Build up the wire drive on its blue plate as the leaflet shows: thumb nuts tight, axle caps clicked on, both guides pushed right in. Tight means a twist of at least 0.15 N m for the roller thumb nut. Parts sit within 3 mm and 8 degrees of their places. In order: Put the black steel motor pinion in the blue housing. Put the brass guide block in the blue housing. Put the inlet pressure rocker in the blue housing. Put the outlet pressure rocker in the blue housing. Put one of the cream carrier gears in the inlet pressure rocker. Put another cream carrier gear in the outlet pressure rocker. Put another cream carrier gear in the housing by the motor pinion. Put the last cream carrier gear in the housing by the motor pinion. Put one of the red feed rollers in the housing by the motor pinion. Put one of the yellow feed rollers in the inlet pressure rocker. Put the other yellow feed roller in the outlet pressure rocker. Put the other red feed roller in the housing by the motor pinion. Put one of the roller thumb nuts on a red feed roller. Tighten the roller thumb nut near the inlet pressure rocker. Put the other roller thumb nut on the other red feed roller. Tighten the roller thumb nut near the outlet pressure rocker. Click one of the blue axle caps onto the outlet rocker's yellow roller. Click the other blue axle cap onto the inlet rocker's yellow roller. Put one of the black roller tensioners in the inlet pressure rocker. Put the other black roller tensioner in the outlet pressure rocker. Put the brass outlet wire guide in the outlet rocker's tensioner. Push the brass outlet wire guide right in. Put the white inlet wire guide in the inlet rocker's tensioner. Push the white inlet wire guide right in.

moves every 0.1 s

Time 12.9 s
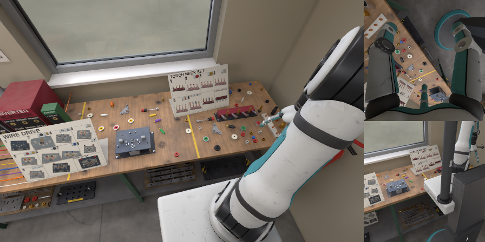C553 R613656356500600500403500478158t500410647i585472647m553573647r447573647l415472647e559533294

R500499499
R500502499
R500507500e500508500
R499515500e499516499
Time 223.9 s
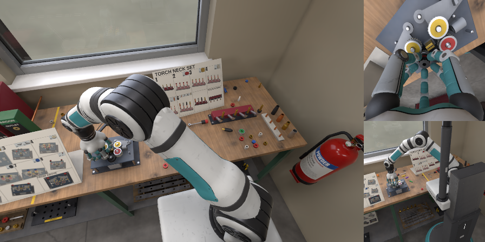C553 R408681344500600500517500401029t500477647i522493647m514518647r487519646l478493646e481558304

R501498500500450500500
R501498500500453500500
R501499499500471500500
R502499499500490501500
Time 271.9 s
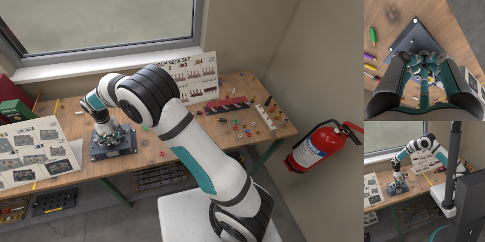C553 R418680364500600500400500498018t500483646i516495647m510513646r490514646l483494647e486559313

R502498500500551500500
R502498500500551501500i479505487
R502498500500551501500
R502498500500551500500
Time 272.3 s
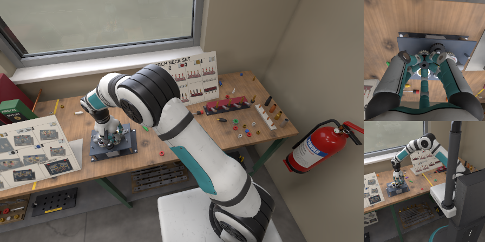C553 R418680364500600500421500562018t500483646i516495647m510513646r490514646l483494647e486559313

R502498500500551500500
R502498500500551500500
R502498500500551500500
R502498500500551500500
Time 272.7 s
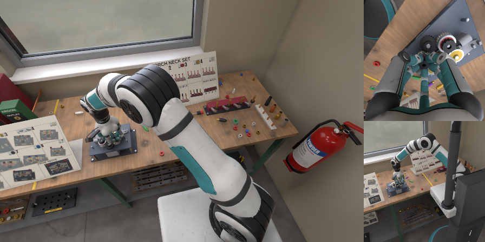C553 R418680364500600500497500600018t500483646i516495647m510513646r490514646l483494647e486559313

R502498500500551500500
R502498499500550500500
R502498499500550500500
R502498499500551500500
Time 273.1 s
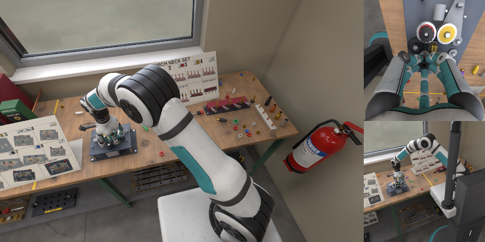C553 R418680364500600500561500580018t500483646i516495647m510513646r490514646l483494647e486559313

R502498499501551500500
R502498499501551500500i479505486m487485488r509481488
R502498499500551500500
R501498499500551500500
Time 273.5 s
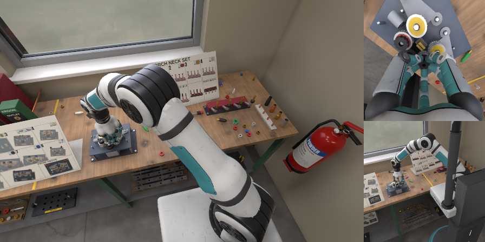C553 R418680364500600500600500504018t500483646i516495646m509513646r490514646l483494647e486559313

R501498499500547500500
R501498499500529500500
R501498499500510500500
Rt500511494i482503489m490487490r508484490l517507489
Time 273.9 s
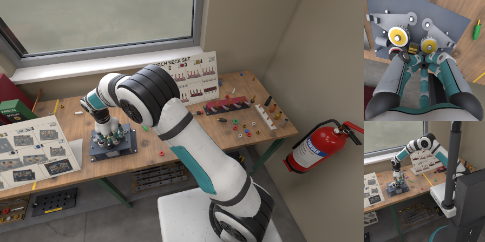C553 R418680364500600500591500459018t500483646i516495646m509514646r489514646l483494647e486560313

Rt500509495i485502491m492490492r506486492l514507491
hold
Ri485503491m492489493
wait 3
R501497499t500505498i492502496m496495496r503493496l508503496
Rt500501500i499500500m500500499r500499500l501500500
Rt500499500i501500500m500501500r500501500l499500500
R501497498501497500500
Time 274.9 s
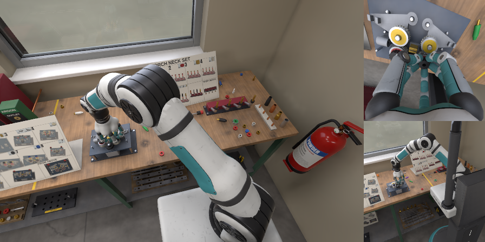C553 R418680364500600500591500460022t500481647i518494647m511515646r489516647l482493647e486559313

R501498499500479500500t500499499i500499499m500500499r499500499l499500499
R501498499500459500500t500499499i500499499m501500499r499500499
R502498499500450500500t500497500i502499499m502501499r498502500l497499500
R502499499500449500500t500498500m502501500
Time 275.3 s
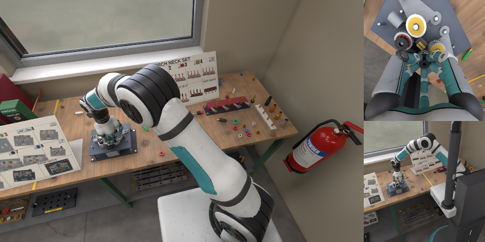C553 R418679364500600500598500520026t500479646i520493646m512516646r487517646l480493646e486559313

R501499500500450500500t500499500m501501500
R501499500500449500500i502499500m501501500
R502499499500449500500t500499501m501501501r500501500
R502499499500449500500i501500501m501501501
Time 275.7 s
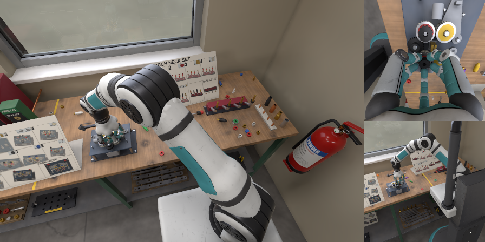C553 R418679364500600501556499583029t500478646i521492646m513518646r487518647l478492647e486559312

R501499499499449500500
R501499499499450500500
R501499500500450500500
R501498500500449501500
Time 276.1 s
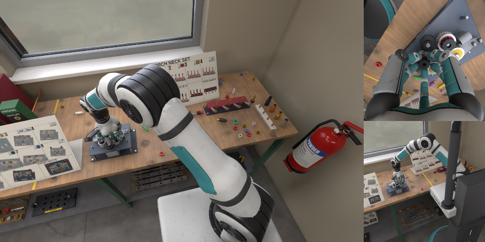C553 R418679364500600500481500598029t500477647i522493647m514518647r487518647l478492647e486559313

R501498499500449501500
R502499499500449500500
R501499499500449500500
R501499499500450500500
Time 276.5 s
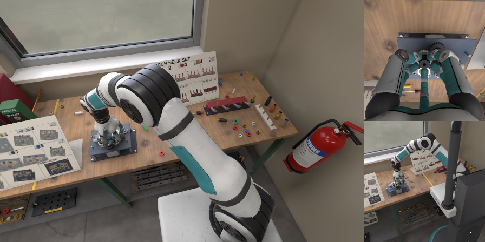C553 R418679364500600500423500564029t500477647i522493647m514518647r487518647l478492647e486559313

R502499499500450500500
R502499499500449500500
R501498499501449500500
R501498499501449500500
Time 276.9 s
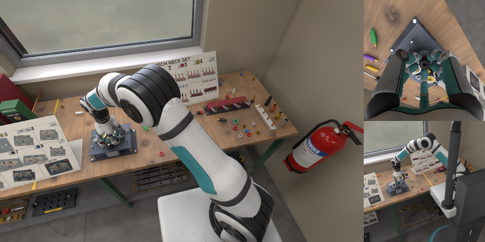C553 R418679364500600500402500482029t500477647i522493647m514518647r487518647l478492647e486559313

R501499499500449500500
R501499500500449500500
R501499500500450500500
R501499499500450500500
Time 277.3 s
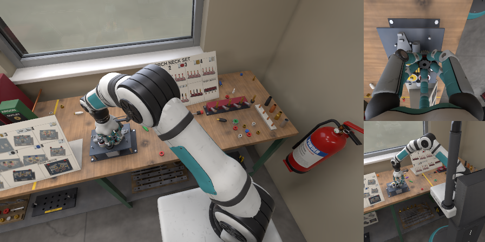C553 R418679364500600500442500418029t500477647i522493647m514518647r487518647l478492647e486559313

R502499499500449500500
R501498499500449500500
R501498499500449500500
R501499499500449500500
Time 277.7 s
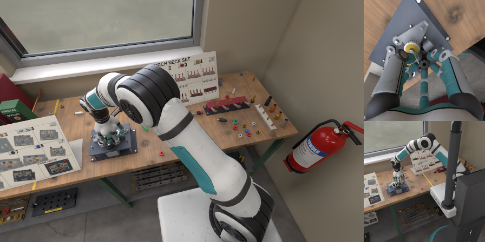C553 R418679364500600500517500401029t500477647i522493647m514518647r487518647l478492647e486559313

R502499499500450500500
R501499499500453501500
R501499499500471501500
R502499500500490500500
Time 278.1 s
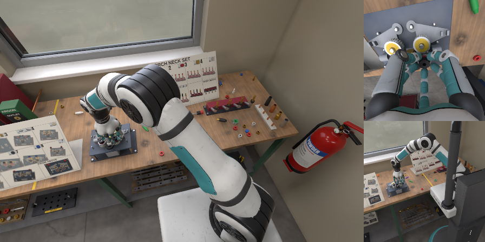C553 R418679364500600500566500425029t500477647i522493647m514518647r487518647l478492647e486559313

hold
Rt500502500i498501500m499499500r501498500l502501500
R501498499t500506500i495502500m497496500r503496500l505502500
Ri495502500r503496500
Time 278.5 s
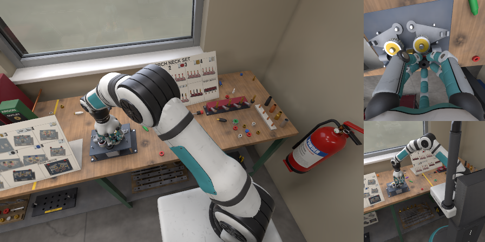C553 R418679364500600500566500425024t500481647i519494647m512516647r488516647l481493647e486559313

Rt500506500i494502500m497496500r503495500l505502500
Rt500501499i496501499m496495499r501499499l501501499
Rt500505498i494502497m496495497r504495497l506502497
Rt500511494i486504492m492489492r509488492l514505492
Rt500516491i480507487m488484487r513482487l521507487
R501499499t500516490i479507486m488483487l522507486
Rr512482487l521507487
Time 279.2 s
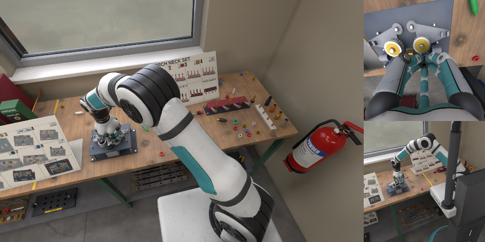C553 R418679364500600500566500425018t500483646i516495646m510514646r490514646l483494646e486559313

Rt500515491i480507487
Rt500515492
R501498499500504500500
R501498499500522500500
R501498499500541500500
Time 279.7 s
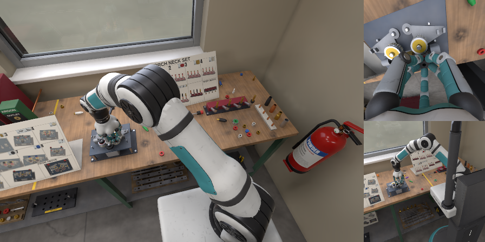C553 R418679364500600500554500416018t500483647i516494646m510514646r490514646l483494646e486559313

R501498499501549500500
R501498499501550500500
R501498499500551501500
R501498499500551501500
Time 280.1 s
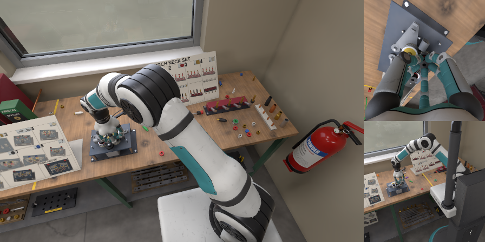C553 R418680364500600500472500404018t500483647i516494646m510514646r490514646l483494646e486559313

R501498499500551500500
R501499499500551500500
R501499499500551500500i481509487r511481487
R501498500500550500500
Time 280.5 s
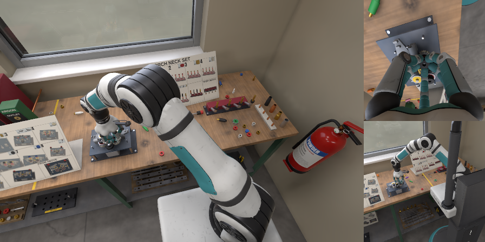C553 R418680364500600500412500452018t500483647i516494646m510514646r490514646l483494646e486559313

R501498500500550500500
R501499500500551500500
R501499500500551500500
R501498500500551500500
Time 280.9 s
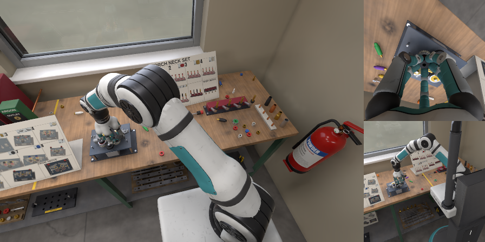C553 R418680364500600500404500527018t500483647i516495646m510514646r490514646l483494646e486559313

R501498500500551500500
R502499500500551501500
R502499500500551501500m489483488r511481487l520508488
R502498499500551500500
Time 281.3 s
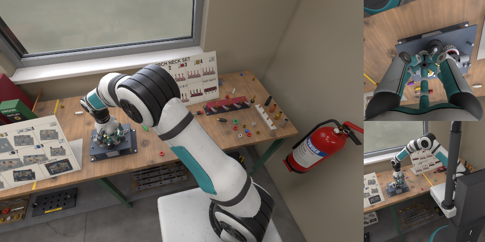C553 R418680364500600500451500587018t500483647i516495646m510514646r490514646l483494646e486559313

R502499499500551500500
R502499499500551500500
R502498500500551500500
R502499499500550500500
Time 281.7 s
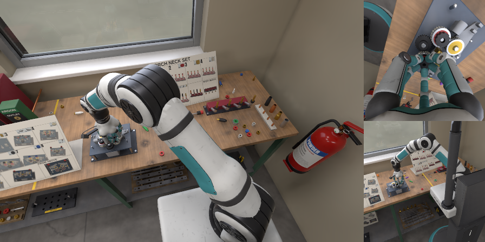C553 R418680364500600500526500597018t500483647i516495646m510514646r490514646l483494646e486559313

R502499499500550500500
R502499499500551500500
R502499499500551500500
R502499499500551500500
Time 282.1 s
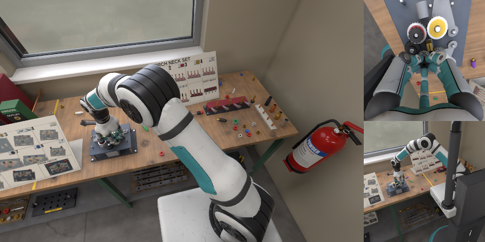C553 R418680364500600500586500550018t500483647i516495646m510514646r490514646l483494646e486559313

R502499499500551500500
R502499499500551500500
R502499499500551500500
R502499499500547500500
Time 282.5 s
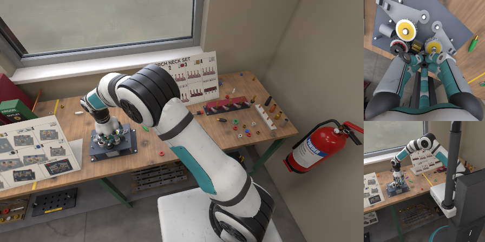C553 R418680364500600500597500476018t500483647i516495646m510514646r490514646l483494647e486559313

R502499499500529500500
R501499499500510500500
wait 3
Rm490482487r510480486
R502499499
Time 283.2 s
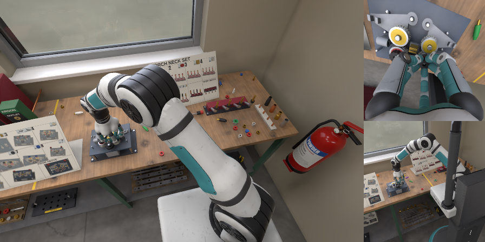C553 R418680364500600500591500460018t500483647i516495646m510514646r490514646l483494647e486559313

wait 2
Rt500508496i490505494m495491494r505490494l510504494
Rt500501500i499500500m500499500r501500500l501500500
Rt500499500i501500500m500501500r500501500l499500500
R502499499500497500500
R501499499500479500500t500499499i500500499m500500499r499500499l500500499
R501499499501461500500i501500499m501501499l499500499
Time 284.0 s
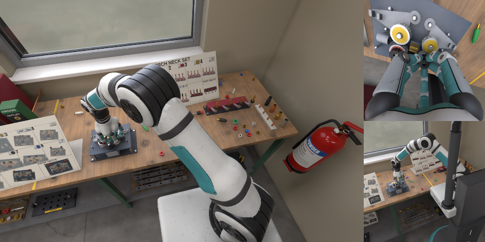C553 R418680364500600500596500473022t500480647i518494647m511516646r489515647l481493647e486559313

R501499499501453500500t500496500i504499500m503503500r497503500l496499500
R501498499500451500500t500496500i504499500m503503500l496499500
R501498499500451500500t500497500m501501500r499502500l498499500
R501499500500451500500m500501500r500501500
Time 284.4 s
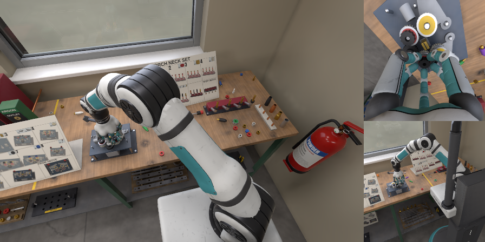C553 R418680364500600500593500536029t500477647i521493647m513518646r486518646l478492647e486559313

R501499500500451500500t500501500
R502499499500451500500t500501500l500501500
R502498499500452500500
R501498499500452500500m501500501
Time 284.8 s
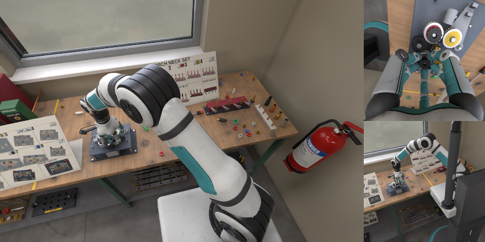C553 R418680364500600500536500593029t500477647i522493647m513518646r487518646l478493646e486559313

R501499500500451500500
R501499500500451500500
R501499499500451500500
R501499499500451500500
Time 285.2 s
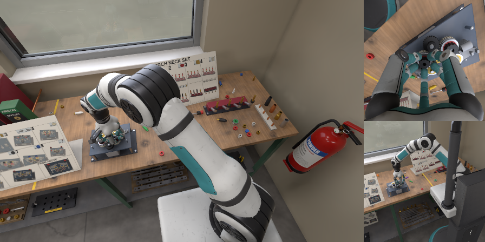C553 R418680364500600500471500596029t500477647i522493647m514518647r487518646l478493646e486559313

R501499499500451500500
R501499499500455500500
R502498499500472500500
hold
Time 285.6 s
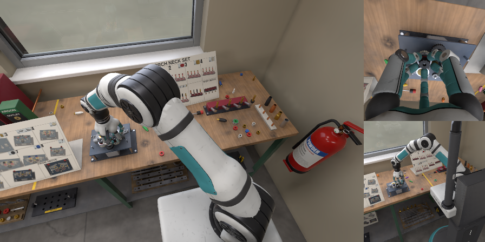C553 R418680364500600500416500554029t500477647i522493647m514518647r487518646l478493646e486559313

hold
Rt500502500i498500500m498498500r501499500l501500500
Rt500506500i495501500m496495500r503497500l505501500
hold
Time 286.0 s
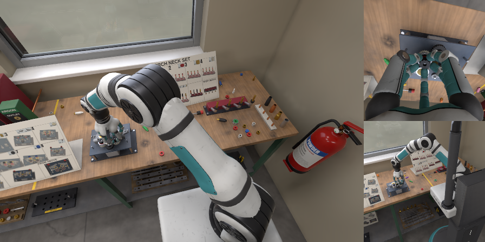C553 R418680364500600500415500553026t500480647i521493647m512517647r488517646l479493647e486559313

Rt500506500i495502500m496495499r503496500l505501500
R501499499t500501500i495502500m499499499r500499500l505502500
Rt500500499i499500500l503501500
Rt500508496i492503495m493491495r506493496l508503496
Rt500514493i484505490m488484490r511486491l515505490
Rt500517491i479507486m485480486r514482487l520507486
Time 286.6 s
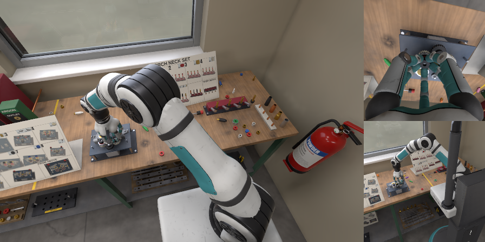C553 R418680364500600500415500553019t500483647i517495646m511514647r489514646l484495646e486559313

hold
Rt500514493i483505490m488483489r511486490l516505490
Rt500511494i486504492m489486491r509488492l513504492
R501499500500503500500
R501499500500516500500r510489492
R501499500500531500500
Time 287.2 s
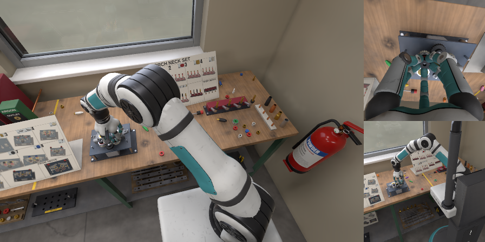C553 R418680364500600500418500557019t500483647i517494646m511514647r489514646l484495646e486559313

R501499500500538500500t500512493i485505491m488485489r510488491l515505491
R501499499500539500500t500513493i484505491r511487491
R501499499500539500500t500515492i482506489m486483487r512485489l517505489
R501499500500536500500t500516491i480507488m485482486r513484488l519506488
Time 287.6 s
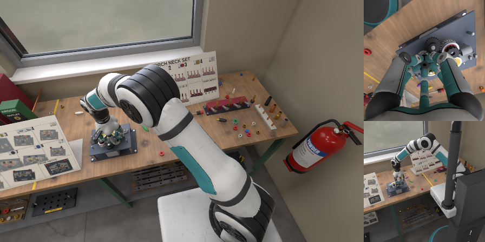C553 R418680364500600500469500595019t500483647i516494646m511514647r490514646l484495646e486559313

R501499500500522500500
R501499500500508500500
hold
hold
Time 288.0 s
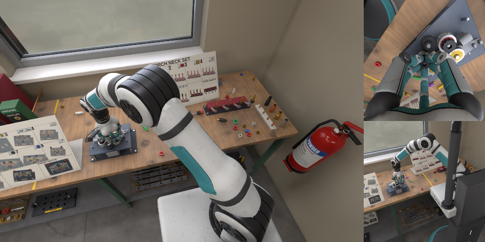C553 R418680364500600500489501599019t500483647i516494646m511514647r490514646l484495646e485560313

R502499500501506500500t500519489i477508485m483480483r515481485l522507485
R502499500501513500500t500521487i474509482m481477480r517478482l526508482
R501499500500516500500t500522486i473509481m481476479r518478481l526508481
R501499500500516501500
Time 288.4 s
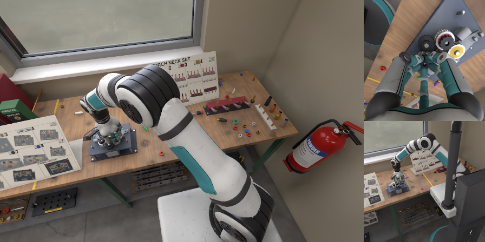C553 R418680364500600500505500600018t500483647i516495646m511514647r489514646l485494646e486559313

R502498500500516501500l526508481
R502498500500516500500
R501498500500516500500
R501498500500516500500
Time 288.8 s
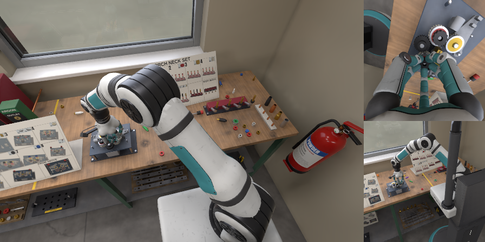C553 R418680364500600500530500595018t500484647i516495646m511514647r490514646l485494646e486559313

R502498500500516500500
R502498500501515500500
R502498500501516500500m479477479
R502498500500516500500m478478479l527505481
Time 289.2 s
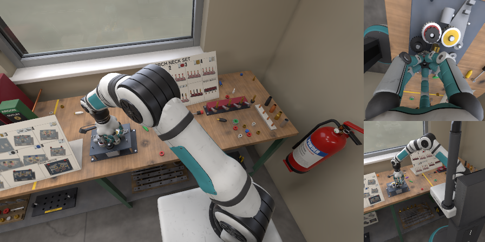C553 R418680364500600500549500587018t500484647i516493646m513512647r491515646l484496646e486559313

R501498500500516500500
R501498500500516500500i474513480m476479479r514476481l527503481
R502498500500516500500m476480479l528502481
R502498500500516500500
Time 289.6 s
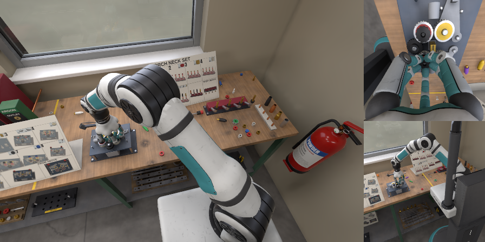C553 R418680364500600500571500570018t500484646i515492646m513512647r493515646l484497645e486559313

R502498500500516500500i475515481m475481480r513476482l528500482
R502498500500516500500
R502498500500517500500m474481479r512475481l529499481
R502498500500516500500i476516480
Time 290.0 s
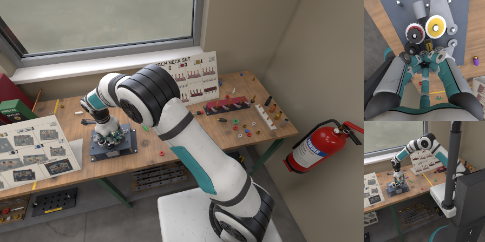C553 R418680364500600500586500551018t500484646i515492646m513512647r493515646l484497646e486559313

R502498500500512500500i476517480m473482479r511475481l529498481
R502498500500508500500
R502498500500507500500
R501499499500498500500t501521487i477519481m472483479r509473482l529498481
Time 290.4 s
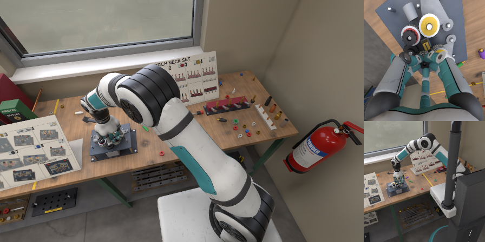C553 R418680364500600500592500539018t500484646i514491645m513512647r493516645l486492645e486559313

Rt501521487r509472481l527504482
hold
Rt501521487i478519482r509472481l526507482
hold
Rt501511494i487508492m488488491r506486492l514504492
Rt500499500i499500500m500499500r501500500l500499500
Ri501500500m500501500r499500500l500499500
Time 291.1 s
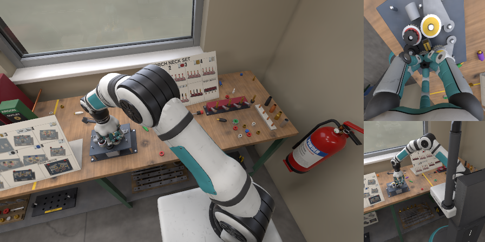C553 R418680364500600500590500543021t500483647i515491646m515513647r493517646l485491646e486559313

Rt500499500r499500500l500499500
Ri500501499l500499499
Rt500499499i501501499m499501499r499500499l499499499
Rt500496499i504500499m501504499r497503499l496498499
Rr496503499
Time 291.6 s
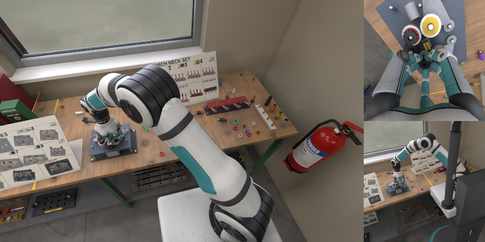C553 R418680363500600500590500543026t500479646i518490645m514516646r490519645l482490645e486559313

Rr498502500l498499500
Ri501501501m500502500r499500501l499501501
Ri501502501m499501500r499499501l498503501
Rt500499501i501502501r498499501l498503501
hold
